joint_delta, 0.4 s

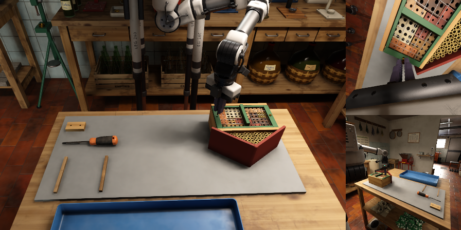R joints -82 110 94 118 74 77 -163, 634 166 149, 0 0 -100, 77 64 0, 8. Torso joints 641. Base. Camera 1328 -45 754, -74 5 -67, 5 100 2

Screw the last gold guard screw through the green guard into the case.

R504495510502510493496492 B500500500
